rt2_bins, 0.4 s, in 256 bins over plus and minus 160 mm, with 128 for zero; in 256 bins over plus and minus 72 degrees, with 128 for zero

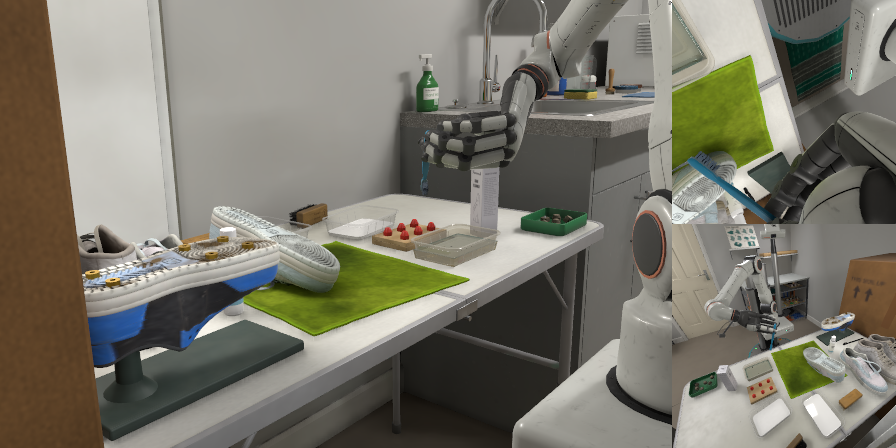R 507 -140 923, 69 71 -15, -60 43 -67, 0, tips 22 55 176, 30 75 178, 6 74 177, -17 72 172, -39 74 155. Base. Camera -112 767 1072, 66 -71 -24, -74 -67 -3

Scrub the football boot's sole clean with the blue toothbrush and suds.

0 114 215 135 119 116 145 255 128 128 128 128 128 128 128 128 128 128 128 129 128 128 128 128 128 128
